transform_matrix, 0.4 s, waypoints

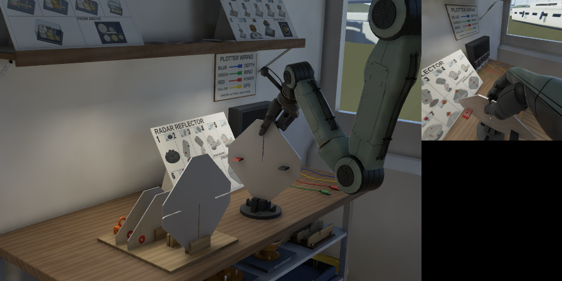R 544 -217 280, 51 16 -84, 12 -99 -11, 0, tips 19 41 150, 28 56 144, 6 56 142, -13 45 71. Base. Camera -307 1288 651, 56 -79 -23, -81 -58 2
matrix: 0.850 0.117 0.514 0.544 0.041 -0.987 0.157 -0.217 0.526 -0.113 -0.843 0.280; gripper: 0.000; thumb: 0.019 0.041 0.150; index: 0.028 0.056 0.144; middle: 0.006 0.056 0.142; ring: -0.013 0.045 0.071
base: 0.000 0.000 0.000

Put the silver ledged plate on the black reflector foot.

matrix: 0.846 0.123 0.519 0.544 0.046 -0.986 0.158 -0.217 0.531 -0.109 -0.840 0.254; thumb: 0.022 0.077 0.134; index: 0.026 0.041 0.135; middle: 0.007 0.043 0.134
